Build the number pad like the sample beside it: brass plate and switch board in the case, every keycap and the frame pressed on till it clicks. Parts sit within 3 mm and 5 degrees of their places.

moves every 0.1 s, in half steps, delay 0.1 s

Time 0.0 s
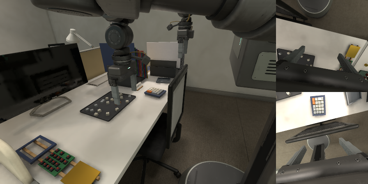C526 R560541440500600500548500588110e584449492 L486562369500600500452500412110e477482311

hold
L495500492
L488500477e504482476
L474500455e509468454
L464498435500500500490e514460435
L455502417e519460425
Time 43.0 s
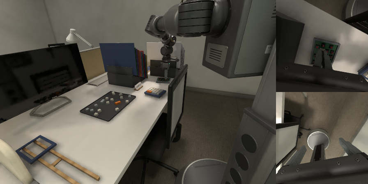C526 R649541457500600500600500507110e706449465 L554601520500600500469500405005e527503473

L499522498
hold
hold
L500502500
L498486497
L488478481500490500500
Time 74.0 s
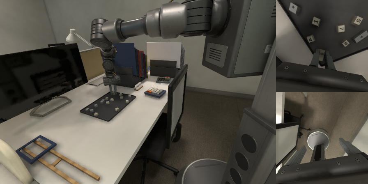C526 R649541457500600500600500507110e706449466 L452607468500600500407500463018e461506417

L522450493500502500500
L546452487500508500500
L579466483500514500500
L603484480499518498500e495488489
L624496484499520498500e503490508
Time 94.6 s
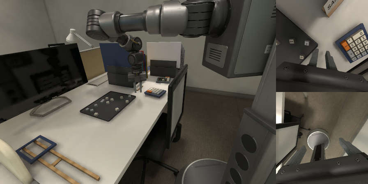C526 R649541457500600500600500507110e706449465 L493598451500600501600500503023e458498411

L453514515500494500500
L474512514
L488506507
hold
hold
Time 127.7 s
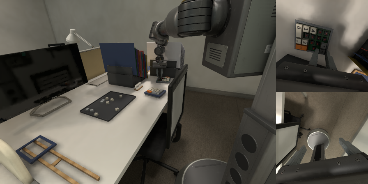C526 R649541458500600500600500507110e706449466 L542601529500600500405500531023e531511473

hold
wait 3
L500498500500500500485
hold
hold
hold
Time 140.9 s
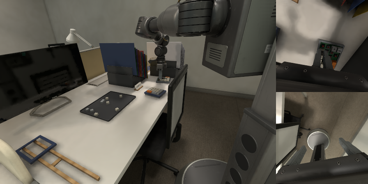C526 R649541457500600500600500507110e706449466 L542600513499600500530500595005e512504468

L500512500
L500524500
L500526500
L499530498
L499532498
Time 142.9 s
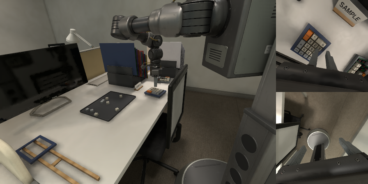C526 R649541457500600500600500507110e706449465 L524597471500600501515499599024e479501446

L387500413498486501500
L384500417500486500500
L383500422500488500500
L382500425500488500500e451494365
L382500428498488501500e462490371
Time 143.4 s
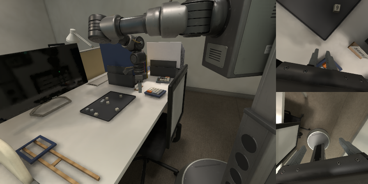C526 R649541457500600500600500507110e706449465 L496597451500600501504499600024e460501415

L379500432498486501500
L378502433500486500500
L377500435500488500500
L375500436500488500500
L376500438501488502500
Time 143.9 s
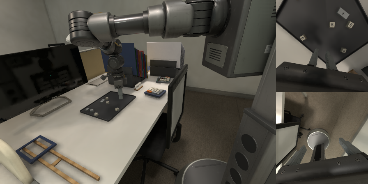C526 R649541457500600500600500507110e706449466 L466597434501600500493500600024e453500384

L375500439501486502500
L382502444499488503500
L390506449498488501500
L409512460498490501500
L429516469
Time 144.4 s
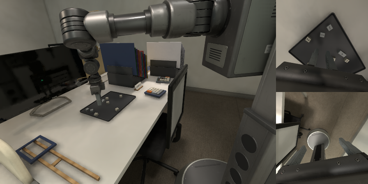C526 R649541457500600500600500507110e706449465 L437598420500600500482500598024e454500369

L453516482501496502500
L472512489
hold
L497500499
hold
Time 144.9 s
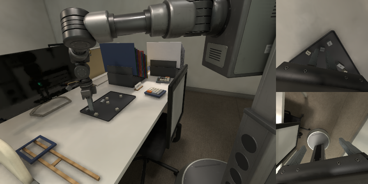C526 R649541457500600500600500507110e706449466 L429601417500600501480499598024e454500370

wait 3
L500508500
L499518498
L499526498
L500528500
L501522502
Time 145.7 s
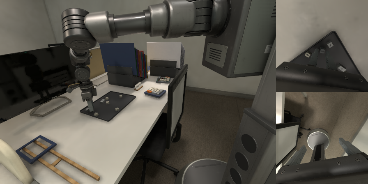C526 R649541457500600500600500507110e706449466 L428605417500600500480500598024e453501371

L500514500
hold
hold
hold
L501500502500500500491
hold
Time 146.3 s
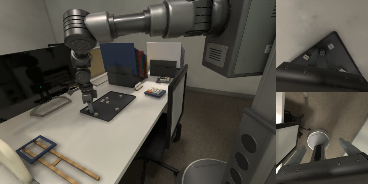C526 R649541457500600500600500507110e706449466 L428607417500600500480500598024e453501373

hold
hold
hold
hold
hold
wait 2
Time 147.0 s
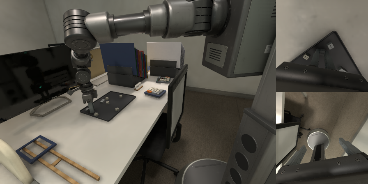C526 R649541457500600500600500507110e706449466 L428607417500600500480500598017e453501374

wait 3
L500482500
L504464500500502500500e502502480
L521452503500514500500e503502467
L547454511500532500500
L578468519500556500500
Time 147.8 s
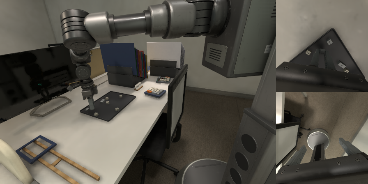C526 R649541457500600500600500507110e706449466 L431600418500600501486499599017e454501370

L605484531498574501500
L624494540498588501500
L634498548499596498500
L637500556499600498500
L634500563499600498500
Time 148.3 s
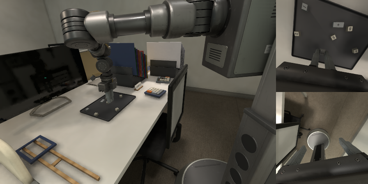C526 R649541457500600500600500507110e706449465 L458597426499600500551500586017e453500371

L629500570500600500500
L628500576499600498500e507502625
L622500582499600498500e519498644
L617500589499600498500e533498651
L610500596500600500500e545500651
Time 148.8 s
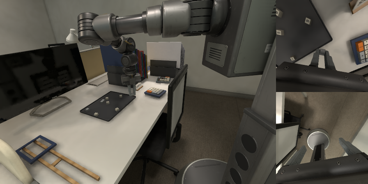C526 R649541457500600500600500507110e706449466 L489597444499600500598501517017e455501398

L608498600502598499500e557498644
Re500502500 L599500606502598499500e568496639
L594498613500600500500
L588500617500600500500
L582500623499600498500
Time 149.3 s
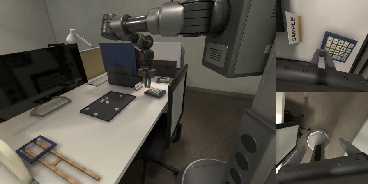C526 R649541457500600500600500507110e706449466 L514597470499600500578501438017e470500434

L574500626499600498500
L568498627500600500500
L559500624503596501500
L550504615502588499500e601490571
L538506599502572499500
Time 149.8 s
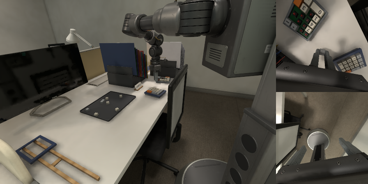C526 R649541457500600500600500507110e706449466 L531598500500600500507500400017e494499458

L527508577503556501500
L516508552503538501500
L506508529501524502500
L501502513500510500500
hold
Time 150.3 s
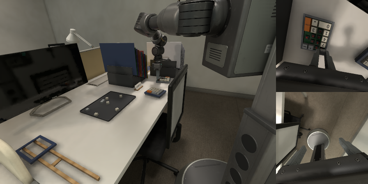C526 R649541457500600500600500507110e706449466 L537599515500600500470500405017e511499468

L500500500
hold
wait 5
L500502500
L501506497
L501512497
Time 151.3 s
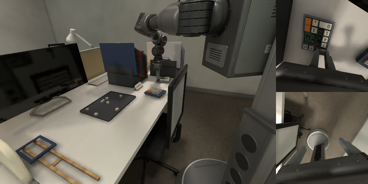C526 R649541457500600500600500507110e706449466 L537600515500600500470500405017e511499468

L502514499
L500514500
L500510500
hold
hold
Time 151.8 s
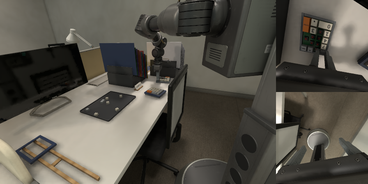C526 R649541457500600500600500507110e706449466 L537603515500600500470500405017e512502468

hold
hold
L500500500
hold
hold
L500500500500500500505
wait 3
L500494500
L500482500
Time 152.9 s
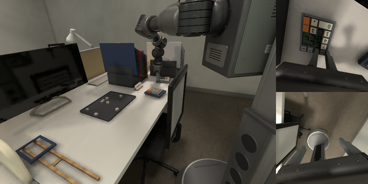C526 R649541457500600500600500507110e706449466 L537603515500600500470500405022e512502468

L500478500
hold
hold
hold
L500500500500500500485
hold
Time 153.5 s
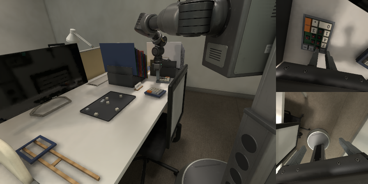C526 R649541457500600500600500507110e706449466 L537600515500600500470500405022e511500468

hold
hold
L502502499
L503512498
L506522499
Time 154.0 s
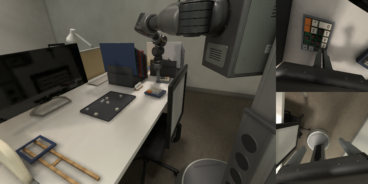C526 R649541457500600500600500507110e706449466 L537600515500600500470500405005e511500468

L503526498
L503532498
L503532498
hold
hold
L503508498
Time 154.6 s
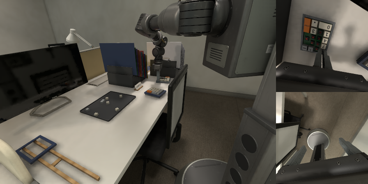C526 R649541457500600500600500507110e706449466 L537601515499600501470501405005e512501468

L501486494
L501478478499498498500
L494474457500494500519
L485482422500490500500
L472492399500488500500
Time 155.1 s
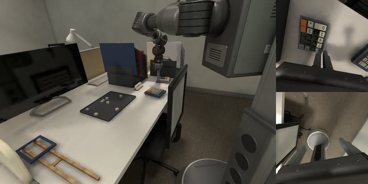C526 R649541458500600500600500507110e706449466 L537598509499600500472500404015e508498466

L461500385500486500500
L451502380499486498500
L439500380499484498500
L427498383500484500500
L413498394500484500500e413494406
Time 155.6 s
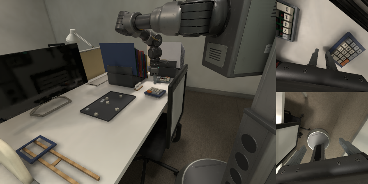C526 R649541458500600500600500507110e706449466 L525597481500600501484501401024e485497452

L399500407498484501500
L387502422497482499500
L381502435497484499500
L375500451500484500500
L372500465500484500500
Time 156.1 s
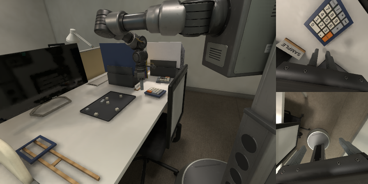C526 R649541457500600500600500507110e706449466 L499597462500600500498500400024e465496426

L375504477500484500500
L382508489498486501500
L402514498499488503500
L423516501501492502500
L452514502500494500500
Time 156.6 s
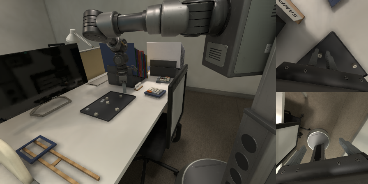C526 R649541457500600500600500507110e706449466 L471599458500600500510500400024e457498408

L471510502e499496503
hold
L496502500
hold
hold
hold
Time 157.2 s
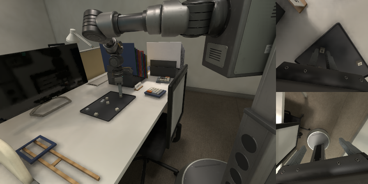C526 R649541457500600500600500507110e706449466 L466601458500600500512500401024e457498407

L502508499500502500500
L502518499500506500500
L499526498
L500528500
L500522500
L500512500
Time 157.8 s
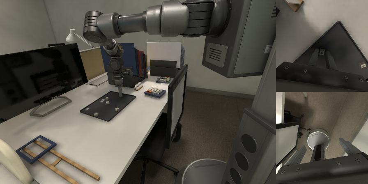C526 R649541457500600500600500507110e706449466 L466605458500600500509500400024e457500409

L500504500
hold
hold
L500500500501500502491
hold
hold
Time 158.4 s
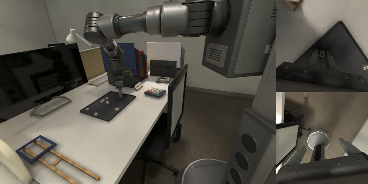C526 R649541457500600500600500507110e706449466 L466607458500600500509500400024e458500410

hold
hold
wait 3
L500482500
L504464500500498500500
L522452501500486500500
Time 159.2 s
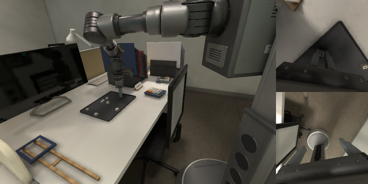C526 R649541458500600500600500507110e706449466 L466605458500600500509501400017e457500409

L544454499499470498500
L575468503499450498500
L600484506500432500500
L622496514500418500500
L629498521500410500500e529500581
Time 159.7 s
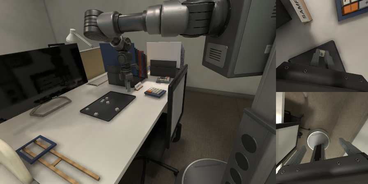C526 R649541457500600500600500507110e706449466 L482597458500600501545501411017e458498410

L629500533499408498500e542498601
L628500543499406498500
L623500553500406500500
L619500562500406500500
L612500577502406499500
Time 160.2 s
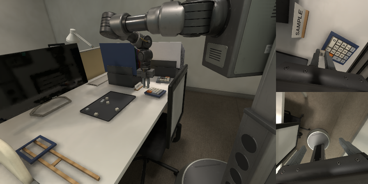C526 R649541457500600500600500507110e706449466 L513597468499600500595501467017e469498433

L605500585502406499500
L594498597500406500500e594508590
L586498604500404500500e599508582
L576498613502406499500e596508570
L565500615502408499500
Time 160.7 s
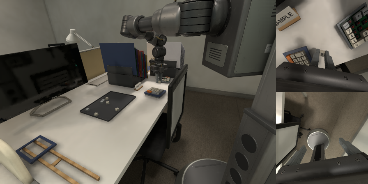C526 R649541457500600500600500507110e706449466 L537597490500600500589501545017e491501456

L552502614502412499500
L542502606500420500500
L531508591500432500500
L521510572501448502500
L511508547503466501500
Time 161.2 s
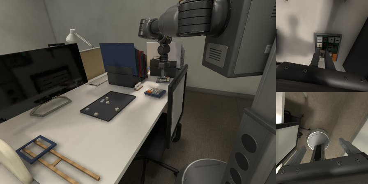C526 R649541457500600500600500507110e706449466 L548598516500600499542501591017e515506469

L504506528503480501500
L499504513
L500502504
L500500500500500500500
hold
hold
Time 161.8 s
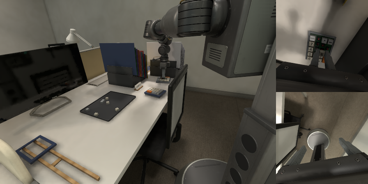C526 R649541457500600500600500507110e706449466 L549599521500600500530500595017e523508471

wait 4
L500502500
L498506501
L500512500
L500514500
L500514500
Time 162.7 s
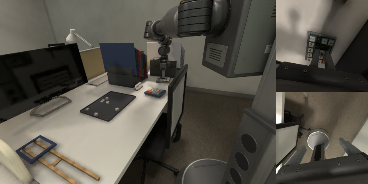C526 R649541457500600500600500507110e706449466 L549601521500600500531500595017e523509471

L500510500
hold
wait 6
L500500500500500500505
hold
hold
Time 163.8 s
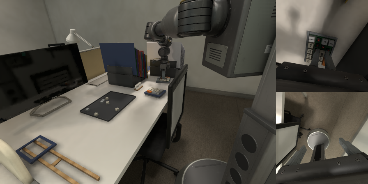C526 R649541457500600500600500507110e706449466 L549603521500600500531500595017e524510471

hold
L500494500
L499482498
L500478500
L500486500
